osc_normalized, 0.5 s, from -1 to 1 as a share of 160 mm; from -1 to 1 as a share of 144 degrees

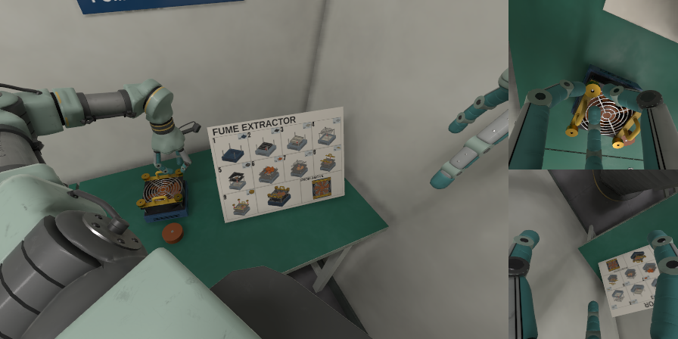R 448 -56 433, 0 0 -100, 0 100 0, 142, tips 0 -82 147, 71 41 147, -71 41 147. L 342 563 120, 0 0 -100, 21 -98 0, 29, tips 0 22 146, 21 -8 145, -21 -10 147. Base. Head 38 46. Camera 88 53 645, 54 43 -72, 62 -79 0

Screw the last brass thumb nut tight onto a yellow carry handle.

[0.000, 0.000, 0.000, 0.000, 0.000, 0.000, -1.00, 0.000, 0.000, 0.000, 0.000, 0.000, 0.000, 0.000, 0.000, 0.000, -0.114, -0.289, 0.498, 0.000, 0.000, 0.000, 0.16, 0.000, 0.041, 0.002, 0.027, -0.031, 0.006, -0.036, -0.024, -0.002, 0.000, 0.000, 0.000, 0.000, 0.000]
